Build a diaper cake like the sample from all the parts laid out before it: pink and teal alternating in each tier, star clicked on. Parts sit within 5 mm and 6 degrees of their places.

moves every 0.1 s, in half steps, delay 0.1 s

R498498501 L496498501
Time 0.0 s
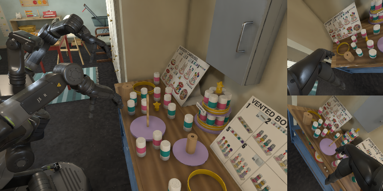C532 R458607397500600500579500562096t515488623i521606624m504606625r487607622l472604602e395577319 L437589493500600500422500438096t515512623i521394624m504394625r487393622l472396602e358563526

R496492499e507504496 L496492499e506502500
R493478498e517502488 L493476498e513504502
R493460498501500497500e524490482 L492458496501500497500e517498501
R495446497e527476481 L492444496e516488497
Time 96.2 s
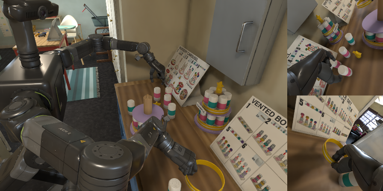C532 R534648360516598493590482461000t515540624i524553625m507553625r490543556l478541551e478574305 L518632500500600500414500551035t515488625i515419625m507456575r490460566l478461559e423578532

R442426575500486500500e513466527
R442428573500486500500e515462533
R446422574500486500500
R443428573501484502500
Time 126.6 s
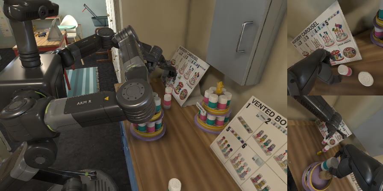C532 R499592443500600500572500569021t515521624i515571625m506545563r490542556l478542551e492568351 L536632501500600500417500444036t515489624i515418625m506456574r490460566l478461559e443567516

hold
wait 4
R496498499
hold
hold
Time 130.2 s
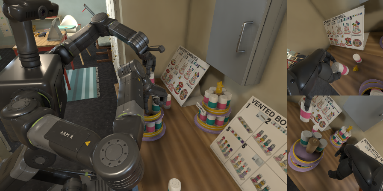C532 R509612399500600500585500552036t515512624i515582625m506544574r490540566l478540559e481581309 L503601469501600500467500406021t515479624i515429625m506455563r490458556l478458551e442543504

R522516386500516500500 L433440429501460502500e480404412
R522518386500516500500 L443452421501460502500e482414399
R523522388500516500500 L457466413498460501500e499442398
R522528390500516500500 L474486405498462501500e519476402
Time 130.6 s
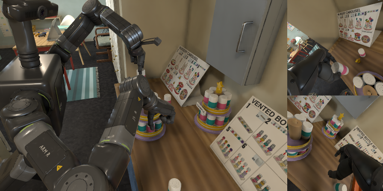C532 R514616376500600500590500543036t515512624i515582625m506544574r490540566l479539559e467583292 L492591454501600501493501400021t515479624i515429625m506455563r490458556l478458551e440526485

R523534394500516500500 L487500407498466501500e530500404
R521540395498518501500 L494506422499472503500e526506416
R522544397498516501500 L497504444501480502500e521512441
R519544402500516500500 L498502467500488500500e520516471
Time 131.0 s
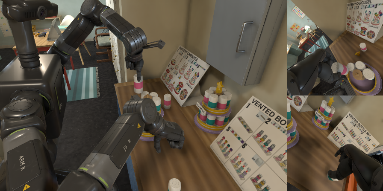C532 R519624355500600500595500532036t515512624i515582625m506544574r490540566l479539559e453584281 L491592438500600501513501401021t515479624i515429625m506455563r490458556l478458551e444527470

R516542411500514500500 L496502482498494501500e517518488
R513530429499512498500 L498500494497496499500e510510497
R508522451499508498500
R503510476
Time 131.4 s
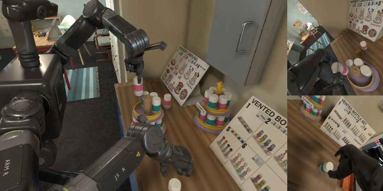C532 R522631340500600500597500525036t515512624i515582625m506544574r490540566l479539559e444584277 L491592435500600500516500401021t515479624i515429625m506455563r490458556l478458551e447529469

hold
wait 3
R499496503
R499496504 L497498503
L497498505
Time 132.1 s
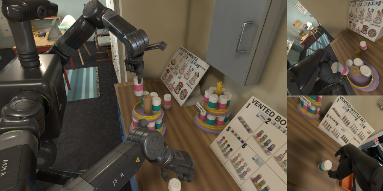C532 R523632339500600500597500524036t515512624i515582625m506544574r490540566l479539559e444584276 L491592435500600500516500401021t515479624i515429625m506455563r490458556l478458551e447529469

R497496505
hold
hold
hold
